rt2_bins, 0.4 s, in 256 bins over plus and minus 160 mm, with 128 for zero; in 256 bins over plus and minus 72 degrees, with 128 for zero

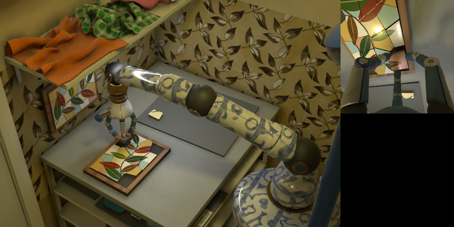R 661 93 58, -9 9 -99, 71 -70 -13, 40, tips 0 -27 147, 25 14 146, -25 15 146. Base. Camera -162 1028 1206, 42 -63 -65, -84 -55 -1

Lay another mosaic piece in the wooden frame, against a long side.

0 129 131 124 128 129 127 209 128 128 128 127 129 128 128 127 128 128 128 128
